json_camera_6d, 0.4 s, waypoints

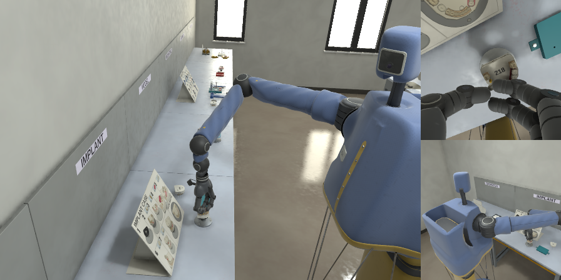R -28 347 1641, 5 90 43, 53 -39 75, 0, tips 0 -12 160, 15 11 161, -15 7 159. Base. Camera 1139, 4 -89 -45
{"arm": {"position": [-0.028, 0.347, 1.641], "rotation": [-0.844, -0.189, 0.502, 0.534, -0.387, 0.752], "gripper": 0.000, "thumb": [0.000, -0.012, 0.160], "index": [0.015, 0.011, 0.161], "middle": [-0.015, 0.007, 0.159]}, "base": [0.000, 0.000, 0.000]}

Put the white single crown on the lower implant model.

{"arm": {"position": [-0.029, 0.360, 1.647], "rotation": [-0.857, -0.172, 0.486, 0.513, -0.388, 0.766], "gripper": 0.000, "thumb": [0.000, -0.009, 0.157], "index": [0.015, 0.009, 0.159], "middle": [-0.015, 0.007, 0.159]}, "base": [0.000, 0.000, 0.000]}
